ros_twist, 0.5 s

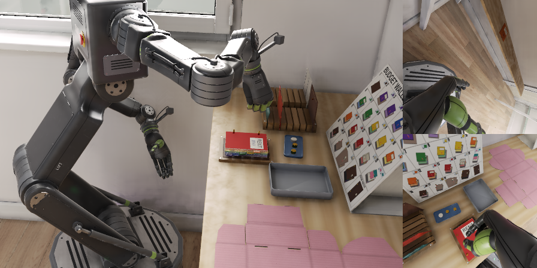R 387 -307 947, 26 51 -82, 9 -86 -51, 0, tips 15 36 124, 16 57 126, 6 44 74, -10 41 65, -21 39 59. L 175 -23 607, -40 -91 -8, -52 16 84, 96, tips 15 12 123, 21 -106 124, 4 -106 125, -13 -107 122, -28 -104 102. Base. Camera -338 -1427 1616, 37 78 -51, 91 -41 3

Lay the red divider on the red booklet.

right_twist: {linear: {x: 0.114, y: 0.085, z: 0.017}, angular: {x: -0.35, y: -0.11, z: 0.60}}
right_gripper: {position: 0.000}
right_thumb: {thumb_x: 0.000, thumb_y: 0.000, thumb_z: 0.000}
right_index: {index_x: 0.000, index_y: 0.000, index_z: 0.000}
right_middle: {middle_x: 0.000, middle_y: 0.000, middle_z: 0.000}
right_ring: {ring_x: 0.000, ring_y: 0.000, ring_z: 0.002}
right_little: {little_x: 0.000, little_y: 0.000, little_z: 0.000}
left_twist: {linear: {x: 0.001, y: 0.000, z: 0.000}, angular: {x: 0.00, y: 0.00, z: 0.00}}
left_gripper: {position: 0.096}
left_thumb: {thumb_x: 0.000, thumb_y: 0.000, thumb_z: 0.000}
left_index: {index_x: 0.000, index_y: 0.000, index_z: 0.000}
left_middle: {middle_x: 0.000, middle_y: 0.000, middle_z: 0.000}
left_ring: {ring_x: 0.000, ring_y: 0.000, ring_z: 0.000}
left_little: {little_x: 0.000, little_y: 0.000, little_z: 0.000}
cmd_vel: {linear: {x: 0.000, y: 0.000}, angular: {z: 0.000}}
